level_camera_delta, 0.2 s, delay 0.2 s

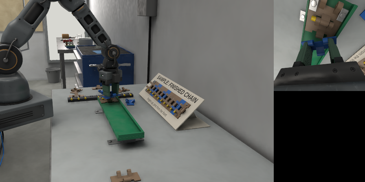R -113 354 1133, 0 100 0, 68 0 73, 41. Base. Camera 459, 1 29 96, 100 -2 0

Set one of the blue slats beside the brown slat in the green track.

R502518474500556500490
